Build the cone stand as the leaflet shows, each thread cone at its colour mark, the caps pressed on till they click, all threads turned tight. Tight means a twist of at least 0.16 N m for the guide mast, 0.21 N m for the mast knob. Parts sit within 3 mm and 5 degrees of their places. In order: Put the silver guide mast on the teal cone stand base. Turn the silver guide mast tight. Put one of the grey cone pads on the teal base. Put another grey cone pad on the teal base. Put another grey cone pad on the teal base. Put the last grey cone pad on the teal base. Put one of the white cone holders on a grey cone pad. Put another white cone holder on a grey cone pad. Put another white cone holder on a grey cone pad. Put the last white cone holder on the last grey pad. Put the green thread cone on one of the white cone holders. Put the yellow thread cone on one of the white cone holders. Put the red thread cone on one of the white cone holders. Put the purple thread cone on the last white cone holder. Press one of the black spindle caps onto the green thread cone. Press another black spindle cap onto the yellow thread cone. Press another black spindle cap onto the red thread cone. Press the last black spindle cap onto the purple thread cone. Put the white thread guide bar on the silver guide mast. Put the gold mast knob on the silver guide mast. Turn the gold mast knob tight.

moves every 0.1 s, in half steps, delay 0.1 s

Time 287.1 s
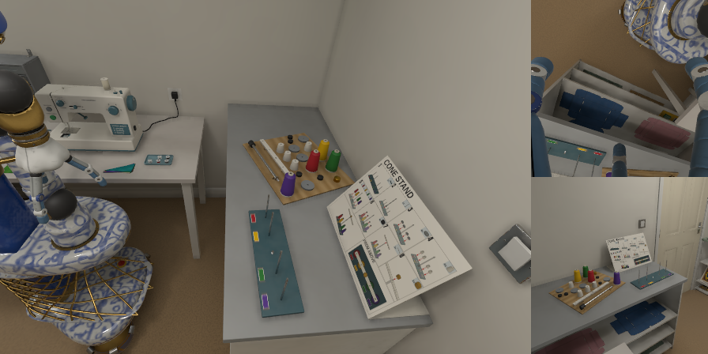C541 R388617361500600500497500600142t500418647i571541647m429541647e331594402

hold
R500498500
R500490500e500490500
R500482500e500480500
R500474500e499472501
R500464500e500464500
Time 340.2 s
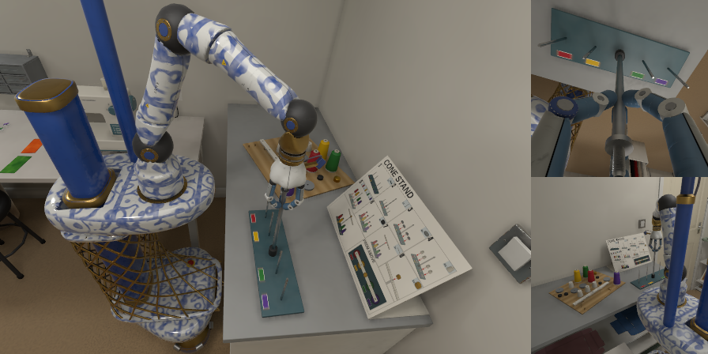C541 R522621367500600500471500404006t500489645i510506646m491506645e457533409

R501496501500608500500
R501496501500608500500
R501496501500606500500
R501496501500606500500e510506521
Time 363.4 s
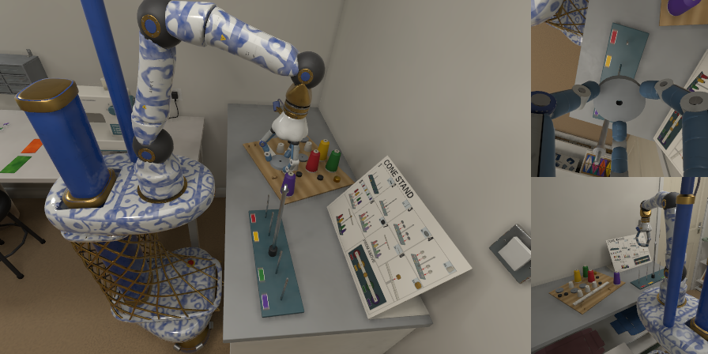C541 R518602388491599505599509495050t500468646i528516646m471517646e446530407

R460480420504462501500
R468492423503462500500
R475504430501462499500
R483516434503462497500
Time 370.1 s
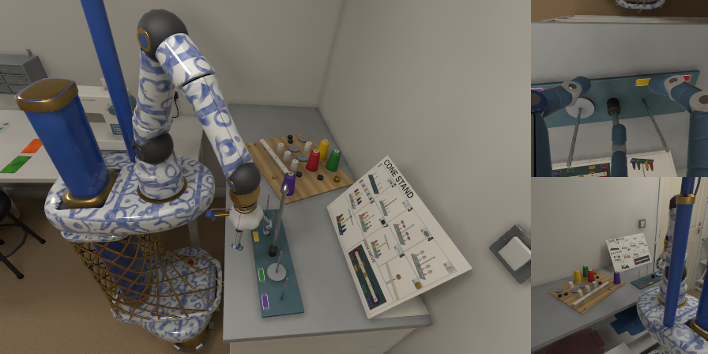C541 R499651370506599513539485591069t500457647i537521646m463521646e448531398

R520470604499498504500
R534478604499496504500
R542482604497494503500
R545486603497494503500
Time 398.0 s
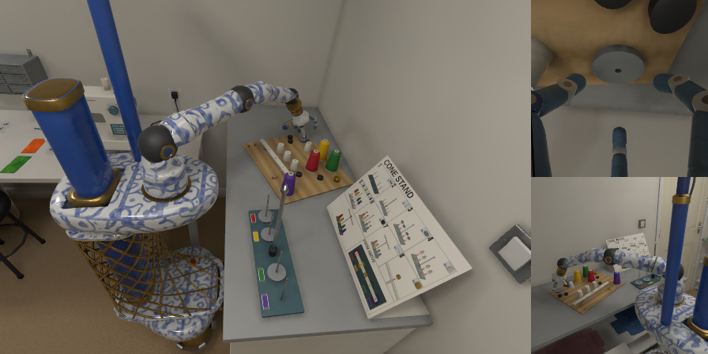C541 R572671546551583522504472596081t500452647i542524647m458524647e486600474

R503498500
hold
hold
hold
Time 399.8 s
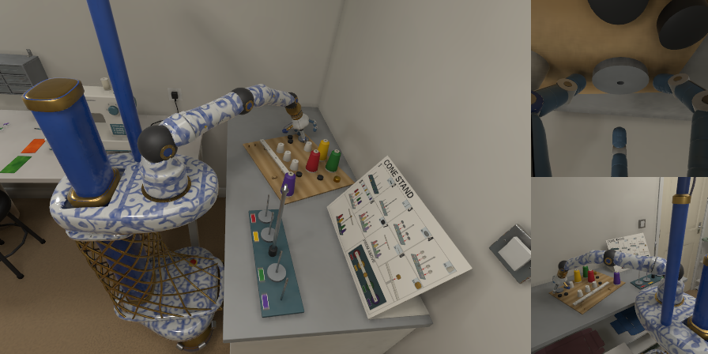C541 R572675545551583523503472596081t500452647i542524647m458524647e487601474

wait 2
R500504500t500505500i496497500m504498500
R500508500t500511500i491495500m509495500
Rt500512500i490494500m510494500
Rt500502500i498499500m502499500
Rt500503499i494496498m505497499
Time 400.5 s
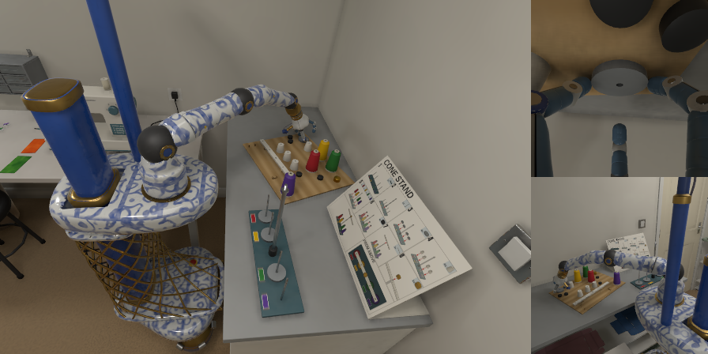C541 R572675545551583522503473596064t500460647i535521647m466520647e487602474

R499500501
R497484497500502503500t500505499i494495498m506497498
R493466493499502507500t500506499i496495499m504498499
R485460481495500517500i496496500
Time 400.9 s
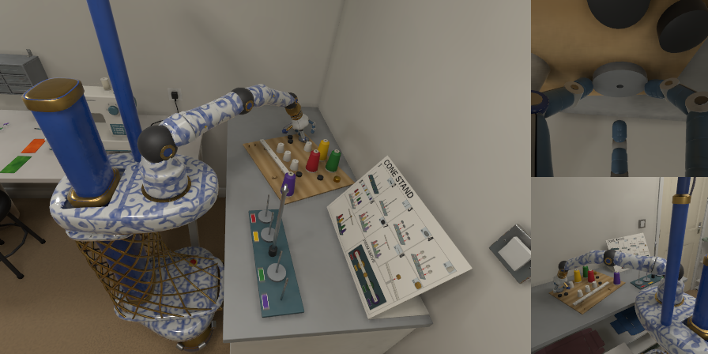C541 R572673545550584522504473596057t500462646i531519646m471517645e487599473

R478462471491500524500t500504500i495497500m502498500
R471466458488500530500t500503500i496498500m503498500
R468470450487500531500t500499501i502502501m498501501
R479482464491500521500t500499501
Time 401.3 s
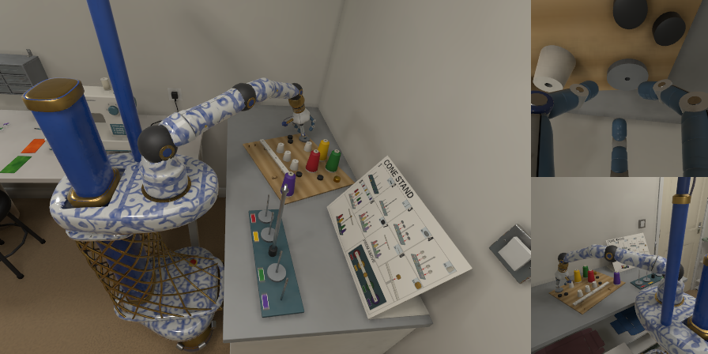C541 R566666538535592516508480598047t500467646i526515646m473515645e489594469

R493492485m497502501
hold
hold
R497486497500500503500t500496500i504502500m496502500
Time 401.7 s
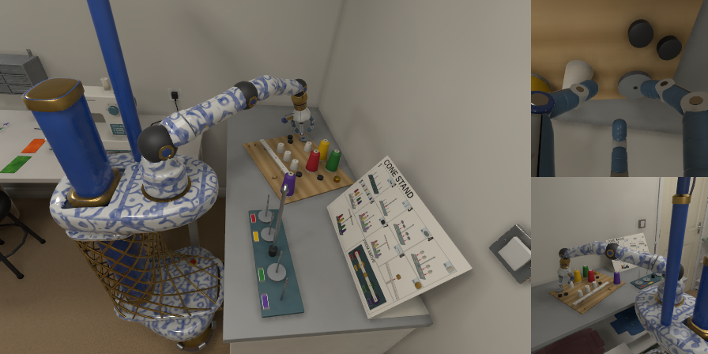C541 R564664534529595513509484598052t500466647i529517647m470517646e490594468

R491474495497500506500t500490500i509505500m491505500
R480480486496502513500t500487500i512507500m488507500
R471496484495504517500i509505500
R476504491496504513500
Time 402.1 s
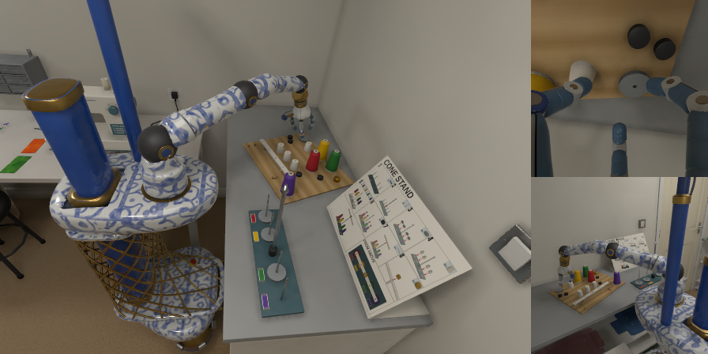C541 R561661532522597511511486598074t500455647i539522647m461522646e490592468

R486508506499504504500
R506510522504506490500
R526512536508506477500
R538514541510504469500
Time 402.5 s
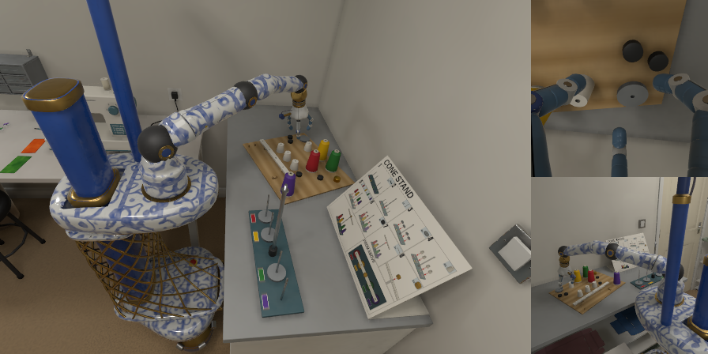C541 R560663535524596511515485598080t500452647i542524647m458524646e489595470

R545516543510502466500
R545516537510500466500
R540518530510500469500
R529522519508500477500
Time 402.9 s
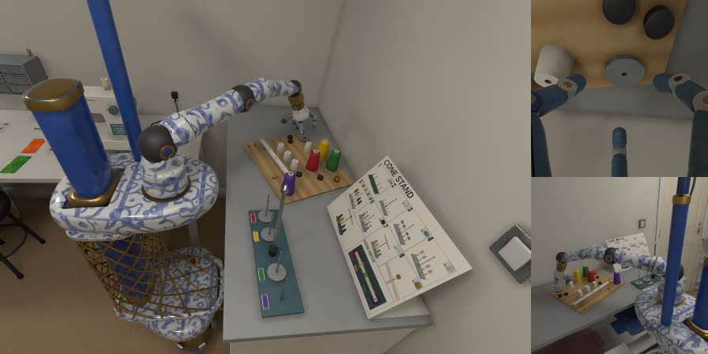C541 R570666543546587517511475596081t500452647i542524647m458524646e487600473

R517524514505500486500
R510516507503500491500
hold
hold
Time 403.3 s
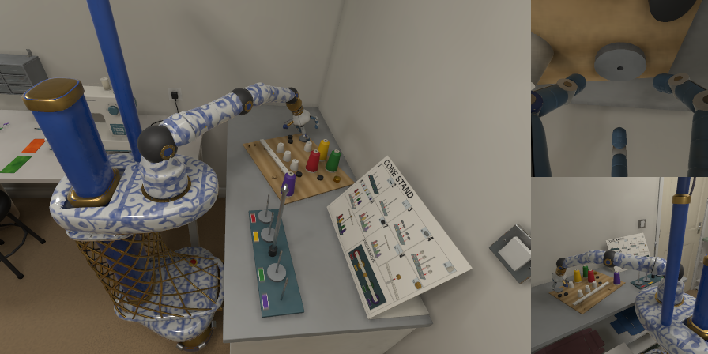C541 R573670546554582519509472595081t500452647i542524647m458524646e486602474

hold
R500510500
R500520500
R500524500
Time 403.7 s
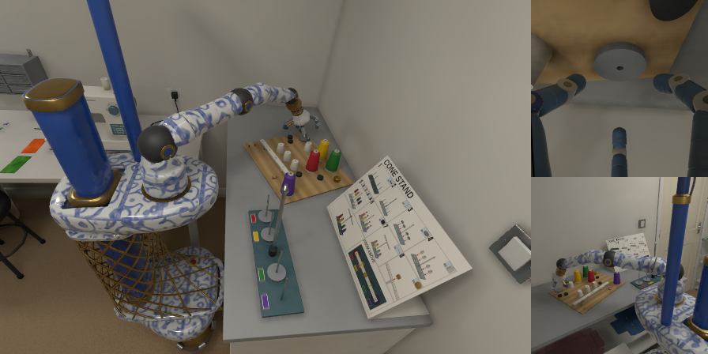C541 R573671546554582520509472595081t500452647i542524647m458524646e486604475

R500520500
R500512500
hold
hold
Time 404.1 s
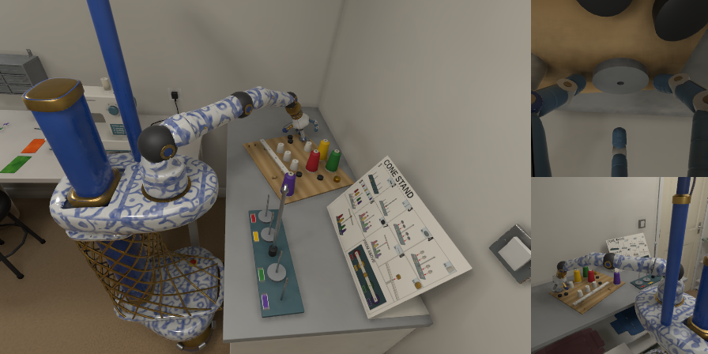C541 R573675546554582520509472595081t500452647i542524647m458524646e486606475

R500502500t500506500i495497500m505497500
R500504500t500511500i490494500m510494500
Rt500512500i490494500m510494500
R501504501t500502500i498499500m502499500
R500502500t500504499i494497499m506497499
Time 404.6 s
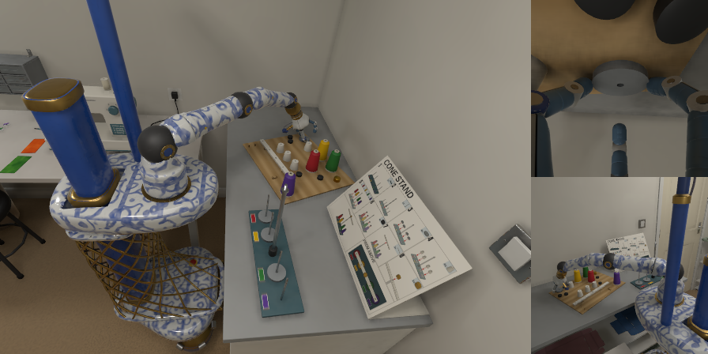C541 R573675546554582520509472595061t500462647i534520647m467519646e486607475

Ri494496498
Rt500504499
Rt500505500i495495499m503498500
Rt500505499
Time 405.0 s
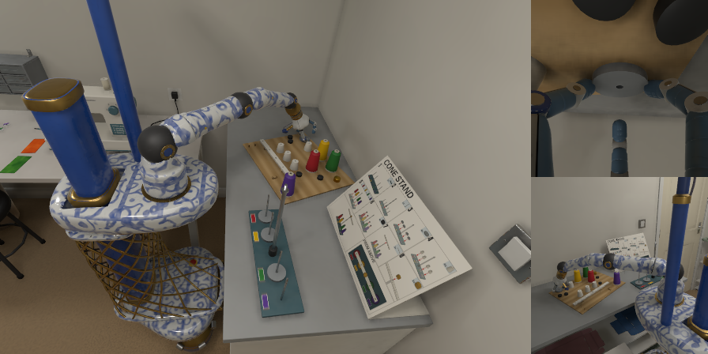C541 R573676546554582520509472595056t500463646i531520646m471517646e486606475

Ri496494499
hold
hold
R500492500
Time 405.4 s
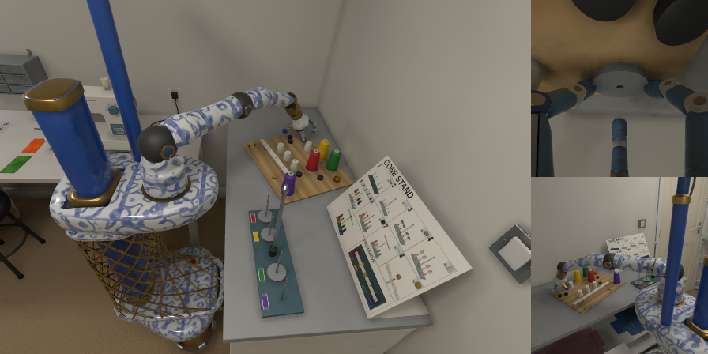C541 R573676546554582520509472595055t500463646i532520646m472516646e486606475

R500482500
R497466497
R496456493
R488452481
